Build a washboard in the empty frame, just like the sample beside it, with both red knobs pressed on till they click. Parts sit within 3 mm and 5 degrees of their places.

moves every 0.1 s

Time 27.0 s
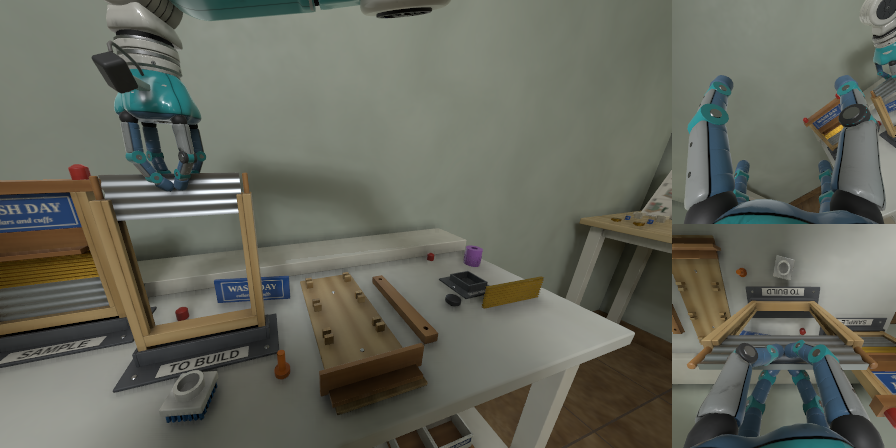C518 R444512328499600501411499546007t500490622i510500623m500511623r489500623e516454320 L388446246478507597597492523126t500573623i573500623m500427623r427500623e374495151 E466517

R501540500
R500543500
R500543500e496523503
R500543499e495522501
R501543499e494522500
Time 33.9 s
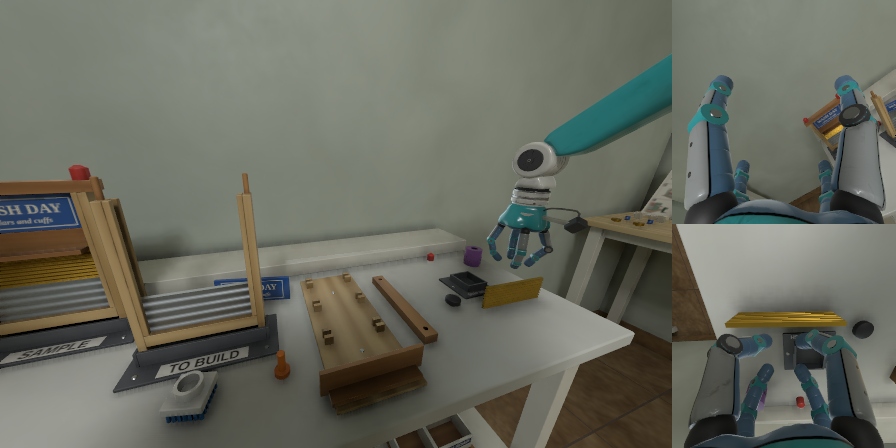C518 R599557365500600500413500550039t500474623i526500623m500526623r474500623e617459310 L388446246478507597597492523126t500573623i573500623m500427623r427500623e374495151 E466517

R501507491500499500500
R503515485
R502522487
R501525493
R500522497
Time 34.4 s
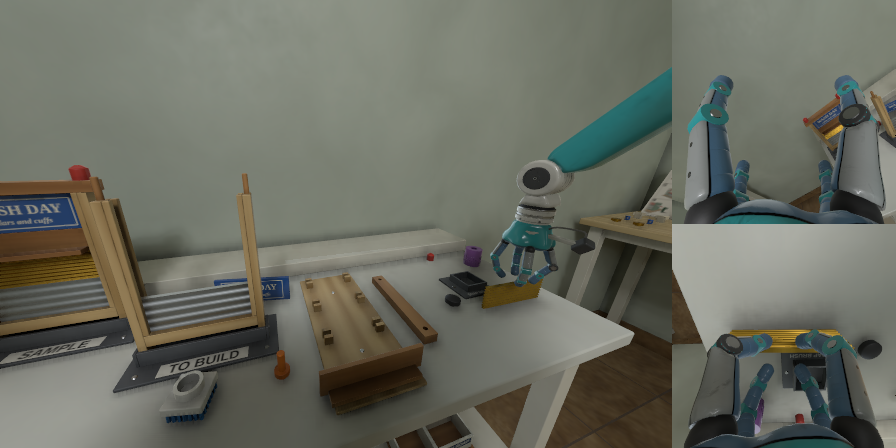C518 R600565360500600500413500549039t500474623i526500623m500526623r474500623e617461311 L388446246478507597597492523126t500573623i573500623m500427623r427500623e374495151 E466517

R501516499
R501507499
R500501499
hold
R500499500
Rt500503500i496500500m500496500r504500500
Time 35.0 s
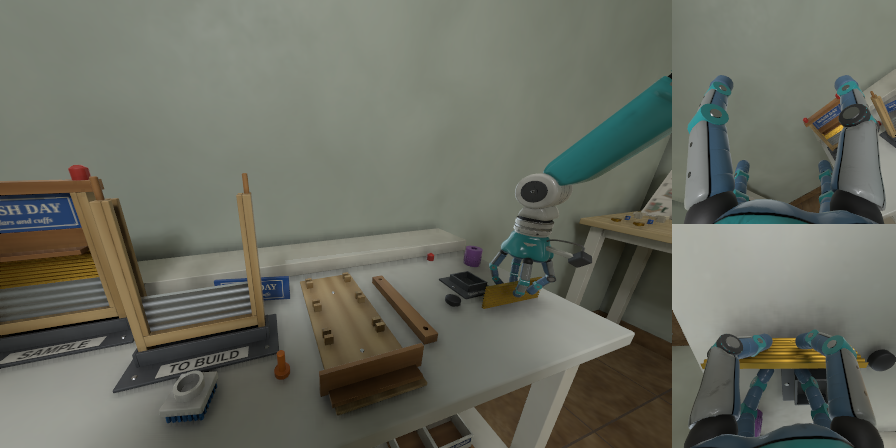C518 R600571359500600500413500549039t500474623i526500623m500526623r474500623e615463313 L388446246478507597597492523126t500573623i573500623m500427623r427500623e374495151 E466517

Rt500504500i495500500m500495500r505500500
Ri495500500m500495500r505500500
R500500500t500504501i495500500m500495500r505500500
Rt500504501i495500500m500495500r505500500
Rt500505500i495500500m500495500r505500500
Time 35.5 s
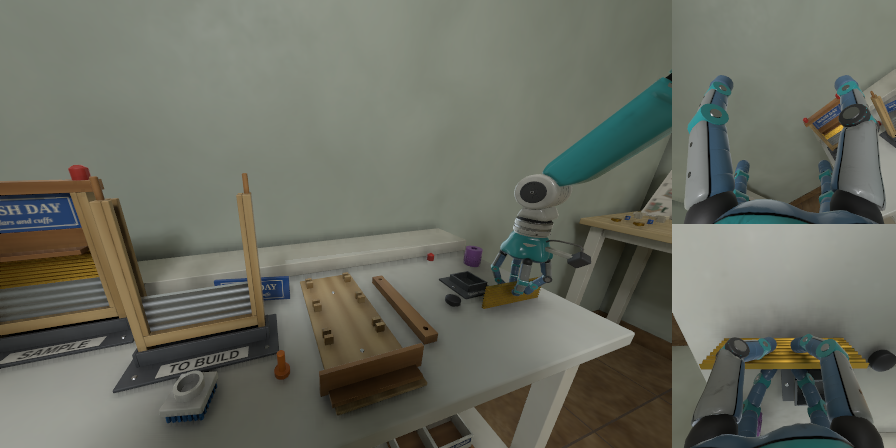C518 R600572359500600500413500549025t500480624i518500623m500519623r481500623e615464313 L388446246478507597597492523126t500573623i573500623m500427623r427500623e374495151 E466517

Rt500506500i495500500m500494500r506500500
Rt500506500i495500500m500494500r506500500
Rt500505500i495500500m500494500r506500500
Rt500506500i494500500m500494500r506500500
Rt500502499i494500499m500494499r501500499
Rt500506497i491500495m500490495r510500495
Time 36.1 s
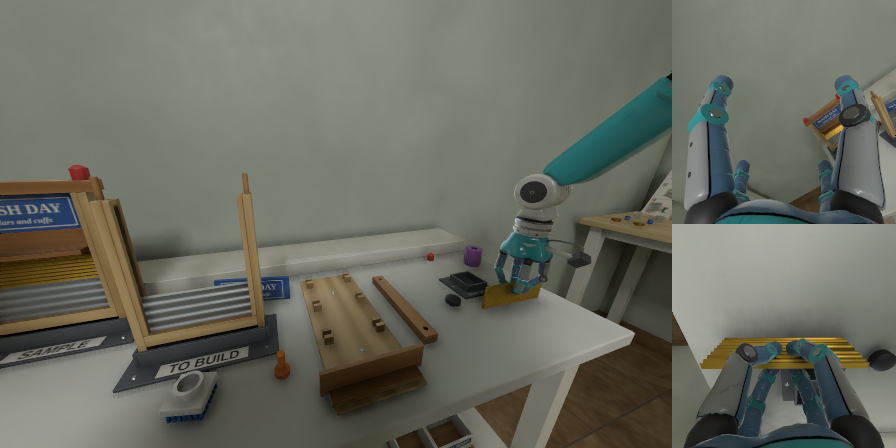C518 R600571359500600500413500549012t500488624i512500624m500512625r487500624e615464313 L388446246478507597597492523126t500573623i573500623m500427623r427500623e374495151 E466517

Rt500512492i483500488m500482488r519500488
R501498499t500517489i477500483m500476482r525500483
R501496499i478500485m500477484r523500484
R500490500t500515491m500478485
R499482500r522500485
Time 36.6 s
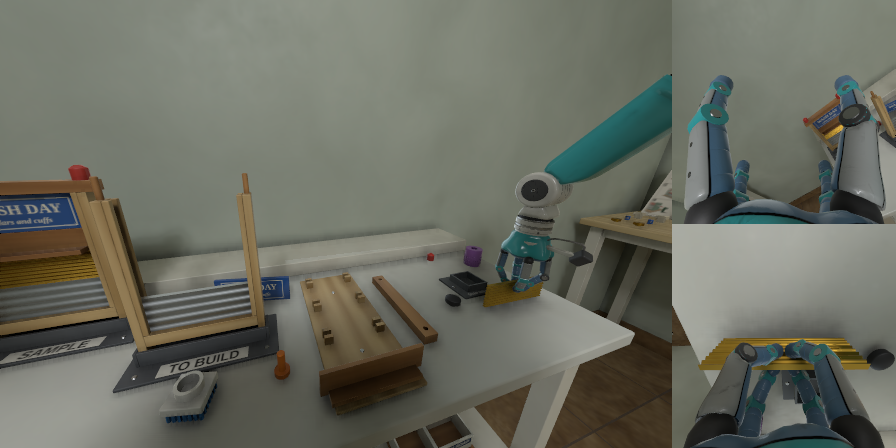C518 R600570359500600500413500549007t500490622i511500622m500510623r490500622e616463312 L388446246478507597597492523126t500573623i573500623m500427623r427500623e374495151 E466517

R497472499
R493463498
R485457496
R477454494501499500500
R470456493503499500500
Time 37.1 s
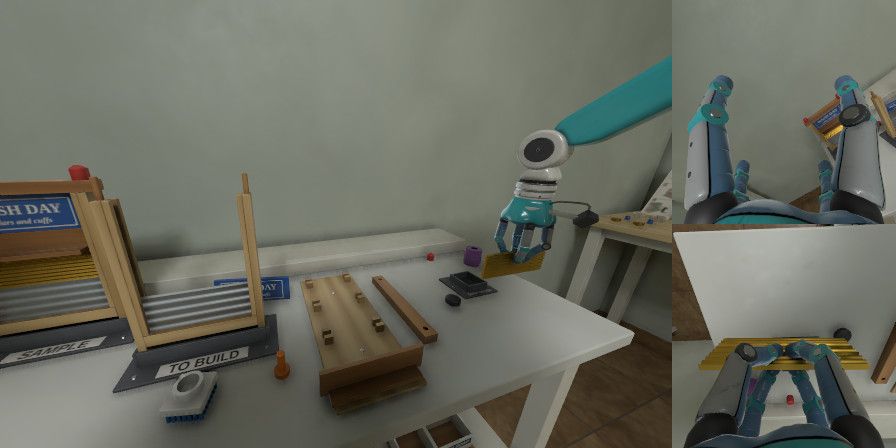C518 R593550358500600501413500549007t500490622i511500622m500510623r490500622e622457303 L388446246478507597597492523126t500573623i573500623m500427623r427500623e374495151 E466517

R465459492506500499500
R462462491508500499500
R460464490510500500500
R458467490511500500500
R457468490511500501500
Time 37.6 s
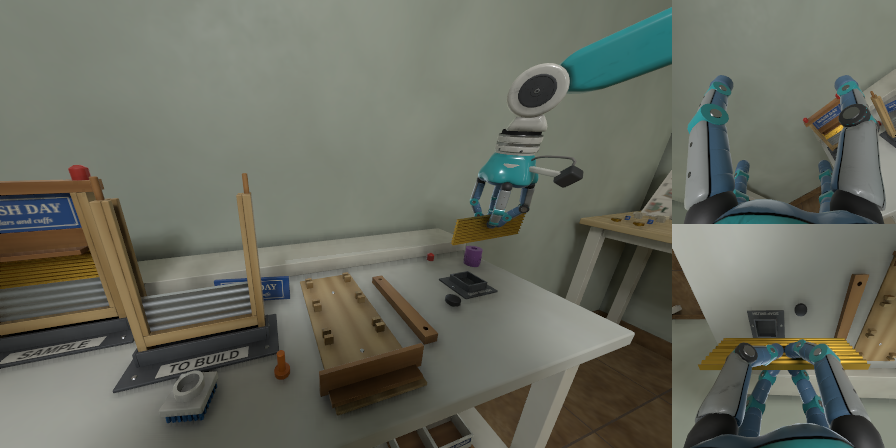C518 R572530354502598518413493548007t500490622i511500622m500510623r490500622e623454299 L388446246478507597597492523126t500573623i573500623m500427623r427500623e374495151 E466517

R456470490511499503500
R456472489510499504500
R455473489508499505500
R454474490506499506500
R454475490503499506500
